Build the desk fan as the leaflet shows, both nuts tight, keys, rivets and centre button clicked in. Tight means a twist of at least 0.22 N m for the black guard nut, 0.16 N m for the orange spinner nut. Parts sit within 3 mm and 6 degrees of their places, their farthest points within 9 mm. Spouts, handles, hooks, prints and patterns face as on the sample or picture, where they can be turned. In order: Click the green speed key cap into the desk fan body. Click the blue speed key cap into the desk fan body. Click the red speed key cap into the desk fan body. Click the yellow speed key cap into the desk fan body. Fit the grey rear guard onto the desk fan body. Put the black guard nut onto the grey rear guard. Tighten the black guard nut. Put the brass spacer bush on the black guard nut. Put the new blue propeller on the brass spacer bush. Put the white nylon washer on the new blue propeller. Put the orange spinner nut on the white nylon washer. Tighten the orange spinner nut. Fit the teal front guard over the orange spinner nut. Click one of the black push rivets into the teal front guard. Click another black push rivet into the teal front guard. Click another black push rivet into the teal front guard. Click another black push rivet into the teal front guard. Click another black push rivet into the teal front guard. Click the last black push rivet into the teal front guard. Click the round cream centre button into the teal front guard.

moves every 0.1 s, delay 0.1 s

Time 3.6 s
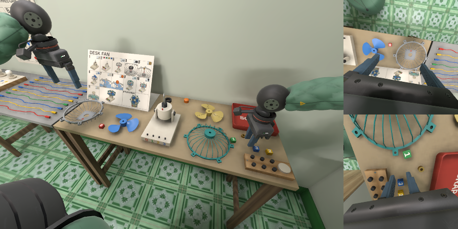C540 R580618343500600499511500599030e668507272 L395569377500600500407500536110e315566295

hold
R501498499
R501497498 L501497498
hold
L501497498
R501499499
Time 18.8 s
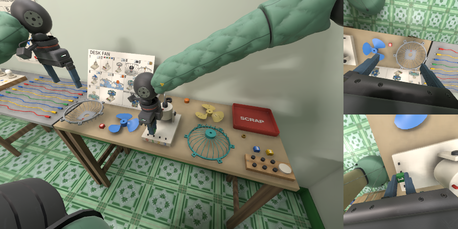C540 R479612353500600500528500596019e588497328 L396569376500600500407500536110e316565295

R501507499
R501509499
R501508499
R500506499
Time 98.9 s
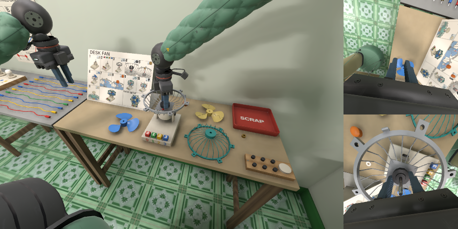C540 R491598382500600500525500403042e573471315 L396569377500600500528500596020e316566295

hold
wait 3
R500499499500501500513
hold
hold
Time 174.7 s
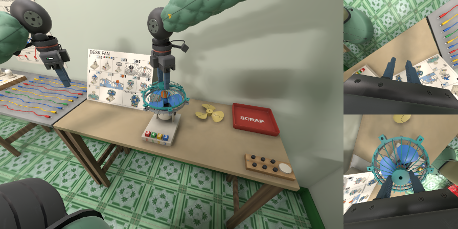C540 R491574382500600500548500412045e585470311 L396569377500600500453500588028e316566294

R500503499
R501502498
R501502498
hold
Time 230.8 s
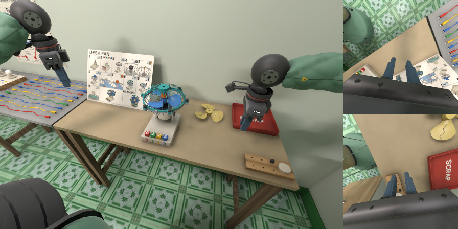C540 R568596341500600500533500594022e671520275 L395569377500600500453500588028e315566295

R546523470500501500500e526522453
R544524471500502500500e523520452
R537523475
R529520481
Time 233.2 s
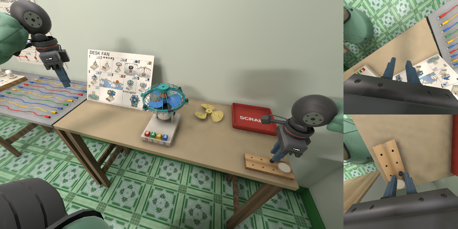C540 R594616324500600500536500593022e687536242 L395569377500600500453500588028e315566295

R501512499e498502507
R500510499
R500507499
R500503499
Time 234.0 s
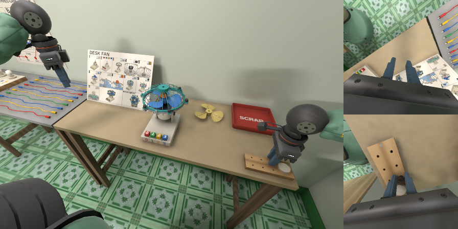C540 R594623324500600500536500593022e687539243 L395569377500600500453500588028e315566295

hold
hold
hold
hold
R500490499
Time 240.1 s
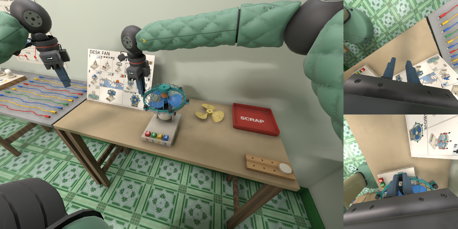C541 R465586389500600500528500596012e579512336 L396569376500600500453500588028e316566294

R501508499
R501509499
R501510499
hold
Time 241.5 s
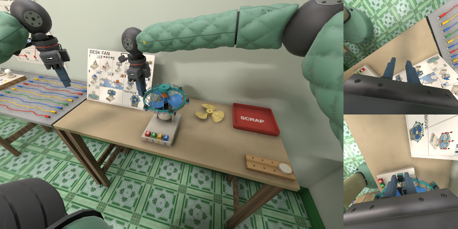C541 R466588390500600499528501596021e579513336 L396569377500600500453500588028e316565294

R502478498
R508469495
R518466490501500500529e512484492
R533471482e528484488
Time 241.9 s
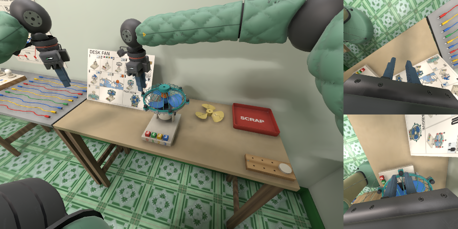C541 R467580389500600499528500596021e581509335 L396569376500600500453500588028e316566294

R545479475500501500500e540489486
R552489472e547495484
R554497471499501500500e548499482
R554504471499501500500e548502481
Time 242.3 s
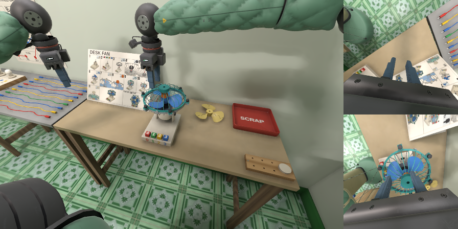C540 R485571379500600501529499596050e600502327 L396569377500600500453500588028e316566295

R554507471e549505479
R555510470500501500500e549507477
R554512470e547509475
R555513470499501500500e547511473
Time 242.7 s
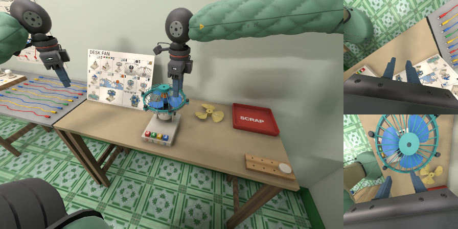C540 R508574367500600501530499595050e623502316 L395569377500600500453500588028e316566294

R554514472499501500500e544512472
R554516472499501499500
R553517471500501499500
R551517472500501500500
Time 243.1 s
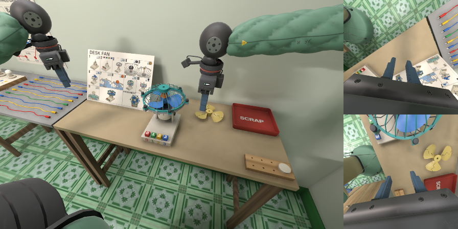C540 R532581354500600500531500595050e645506301 L395569377500600500453500588028e315566294

R552517472e539516462
R553519471499501500500e537516459
R552519472500502499500e536518457
R551520473e534521456
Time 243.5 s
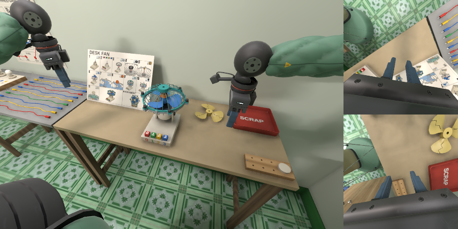C540 R554589342500600500533500595050e664513282 L395569377500600500453500588028e315566294

R552521472e533522452
R551522472499501500500e531523450
R550523473e528524449
R549524474500501500500e524525448
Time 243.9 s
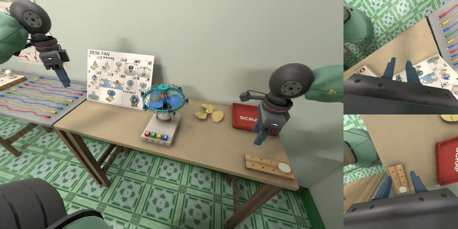C540 R574597332500600500534500594050e679522259 L395568377500600500453500588028e315566295

R548524474e520525448
R540521478500501499500e514522458
R532519482e510517466
R520515489e505511481
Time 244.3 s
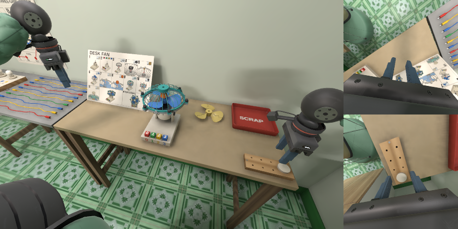C540 R597609320500600500536500593050e688533236 L394569377500600500453500588028e315566295

R511509494
R505504497
hold
hold
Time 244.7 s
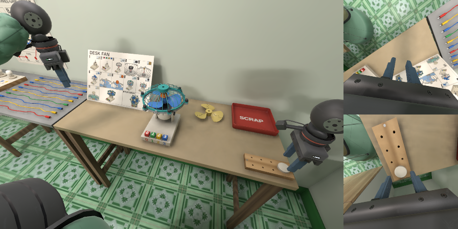C540 R603614317500600500536500593050e689536229 L394569378500600500453500588028e315566295

hold
hold
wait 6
R500503499
R500508499
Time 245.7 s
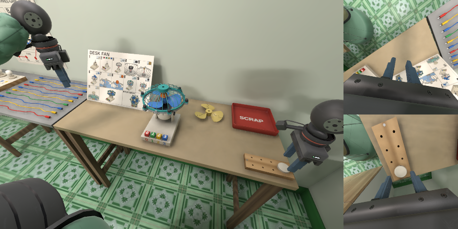C540 R603614317501600500536500593050e689536229 L394569378500600500453500588028e315566295

R501511499
R501513498
R501512498
R500510499
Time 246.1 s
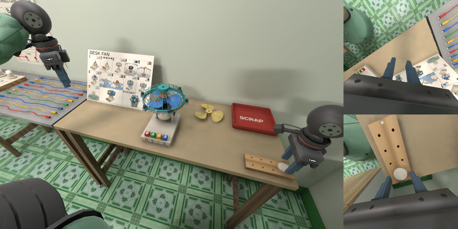C540 R603619317500600500536500593050e690538230 L395569378500600500453500588028e315566295

R500507499
R500504499
R501501499
hold
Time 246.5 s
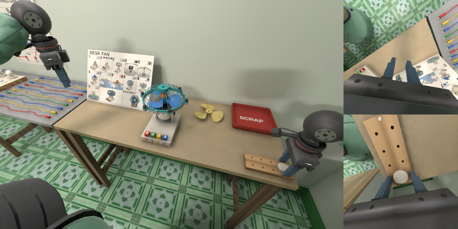C540 R603623317501600500536500593050e690540230 L394569378500600500453500588028e315566295

hold
R500499499500500500460
R500499499500500500460
R500499499500500500460
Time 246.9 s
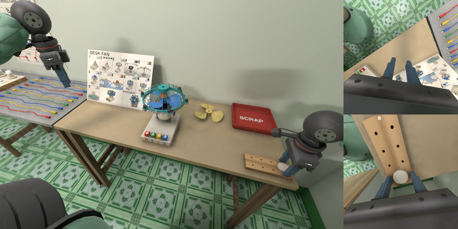C540 R603623317501600500536500593049e690540230 L394569378500600500453500588028e315566295

R500499499500500500490
R501499499500500501490
R501499499501500501490
hold
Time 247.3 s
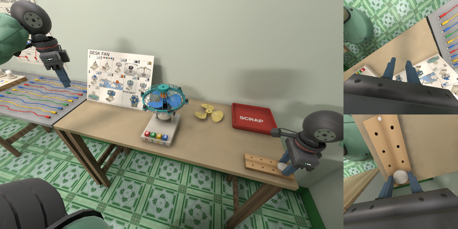C540 R603623317500600499536501593038e690540230 L394569378500600500453500588028e315566295

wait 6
R500500499
hold
hold
R500490499500500500500e498493504
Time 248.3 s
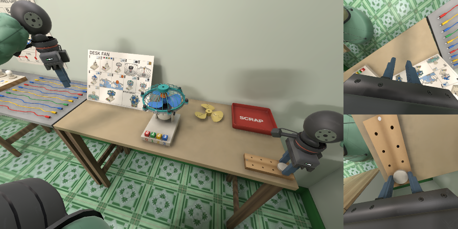C540 R603623317500600500536500593038e690540230 L394569378500600500453500588028e315566295

R498480500
R488472505
R477467512
R466466519e486474545
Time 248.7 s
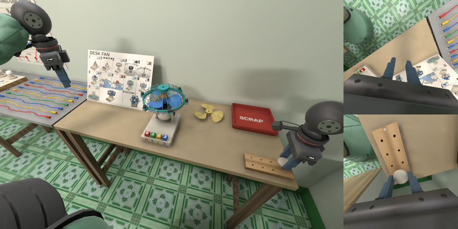C540 R599614319500600500536500593038e689536232 L394569378500600500453500588028e314566295

R458467524
R454469526
R453471526e474477558
R454474526e471477555
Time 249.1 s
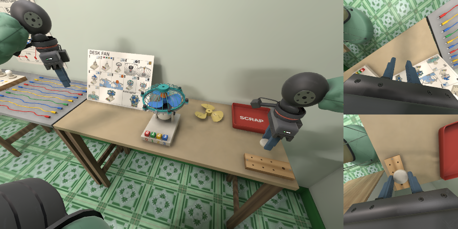C540 R581600330501600500536500593038e682525253 L395569377500600500453500588028e315566295

R452474526e467478555
R452476526e465481553
R451476528e462482552
R451477528e460484549
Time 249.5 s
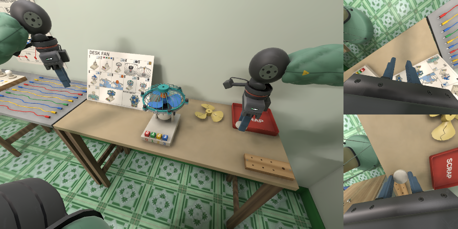C540 R559590342501600500536500593038e668515276 L395569377500600500453500588028e315566295

R452478527e459486545
R452478527e458488543
R452479526e456489541
R452480527e454490539
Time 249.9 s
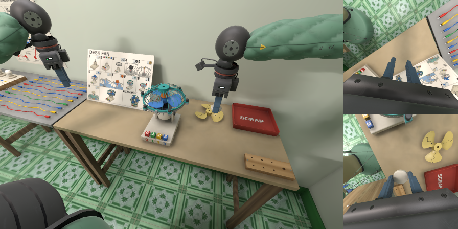C540 R538580355500600500536500593038e651507295 L395569377500600500453500588028e315566294

R451481528e452492538
R450481528e451494536
R451482527e450495533
R451483527e448497531
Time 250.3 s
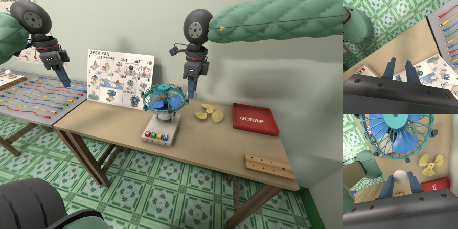C540 R516572368500600499536500593038e631502310 L395569377500600500453500588028e315566294

R452485527e448498528
R458488524
R467492518
R478497511
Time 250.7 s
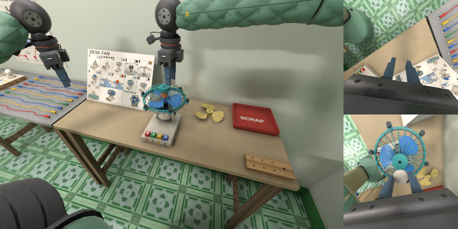C541 R496567379501600500536500593038e611499321 L395569377500600500453500588028e316566294

R489501506
R496501502
hold
hold
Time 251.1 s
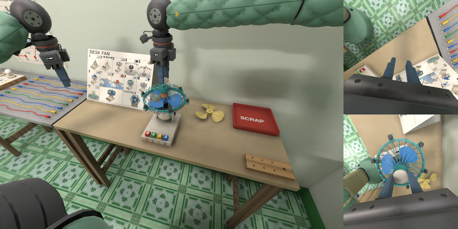C540 R491567382500600500536500593038e604500325 L396568377500600500453500588028e316566294

hold
hold
hold
hold
hold
R501498498
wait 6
R501502499
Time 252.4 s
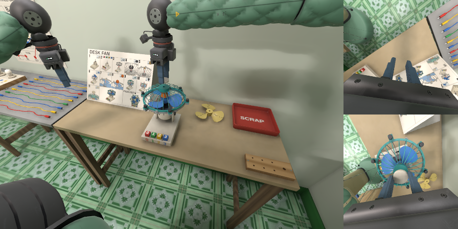C540 R491567382500600500536500593038e604500324 L395569377500600500453500588028e316566294

R500506499
R500508498
R500508498
R501506499
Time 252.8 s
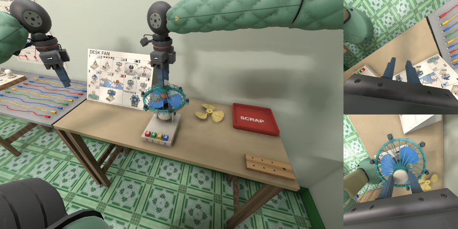C540 R491570382500600500536500593038e604501325 L395569377500600500453500588028e316566294

R501504499
R501502498
R501501498
hold
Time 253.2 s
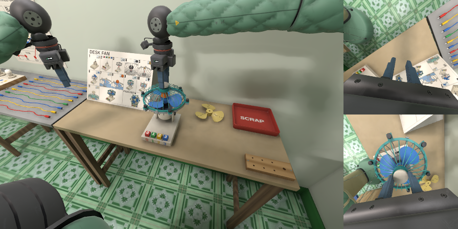C540 R491573382500600500536500593038e604503326 L395569377500600500453500588028e316566294

hold
R500499499
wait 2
R501498498
R501500498
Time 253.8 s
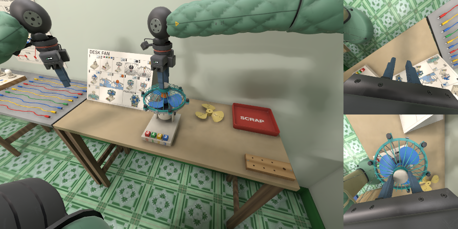C540 R491573382500600500536500593038e604503326 L395569377500600500453500588028e316566294

R501503498
R501506499
R501508499
R501508499
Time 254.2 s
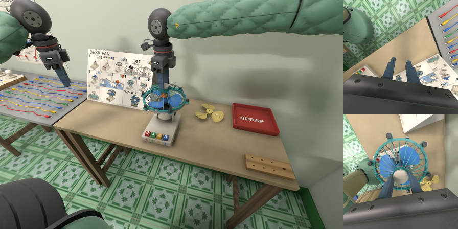C540 R491574382500600500536500593038e604503326 L396569377500600500453500588028e316566295

hold
hold
R501503498
R501499498500500500510
hold
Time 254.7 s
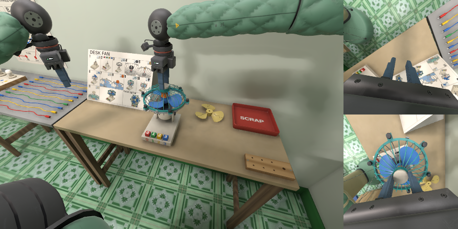C540 R491574383500600500536500593038e604504326 L396569377500600500453500588028e316566295

R501498498
hold
R501496498
R504492496
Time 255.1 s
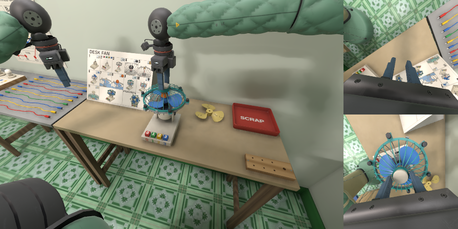C541 R491574382500600500536500593048e604503326 L396568377500600500453500588028e316566294

R509487492500500500540
R522485483500500500540e516492490
R534485473500500500531
R543486466
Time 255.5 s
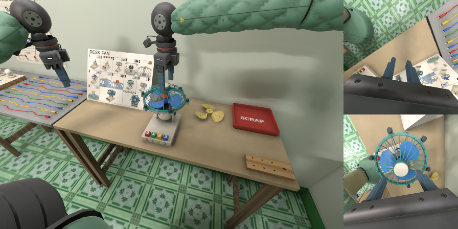C541 R496570378500600500536500593088e610500322 L396569376500600500453500588028e316566294

R548488464
R549491463e543498471
R549493462e543499468
R549494462e543502466
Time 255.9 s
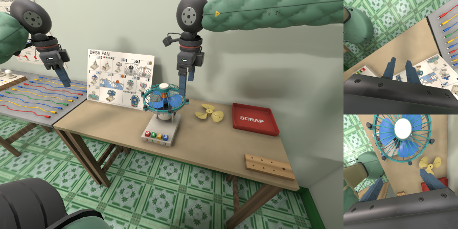C540 R515565364500600501536499593100e630498309 L395569377500600500453500588028e315566294

R549495462e542505464
R550498461e541507462
R550500461e542510459
R549503463e539512459
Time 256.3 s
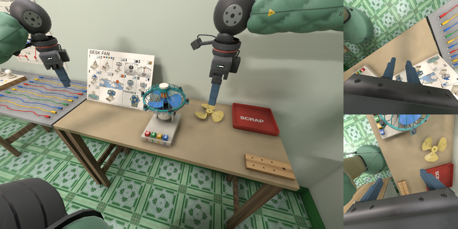C540 R537564347500600501536499593100e650498291 L395569377500600500453500588028e315566294

R547505464e536514458
R541507468e531515462
R532508475e522514471
R521506484
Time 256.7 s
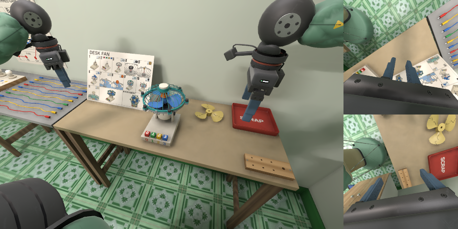C540 R556566332500600501536500593100e667504271 L395569377500600500453500588028e315566295

R512504490
R506502495
hold
hold
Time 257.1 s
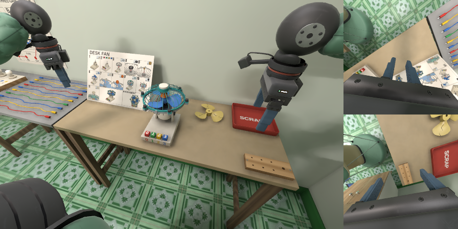C540 R563569328500600500536500593100e671507264 L395569377500600500453500588028e315566295

R501499498
hold
hold
hold
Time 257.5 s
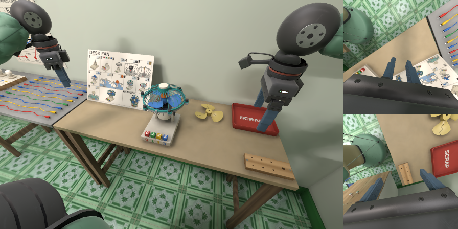C540 R563569327500600500536500593100e672507264 L395569377500600500453500588028e315566295

hold
hold
hold
hold
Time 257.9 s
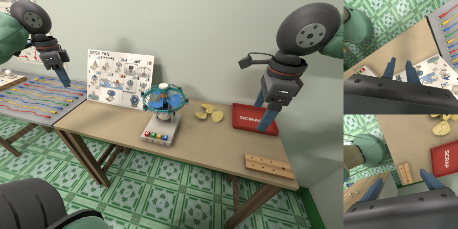C540 R563569327500600500536500593100e672507264 L395569377500600500453500588028e315566295

hold
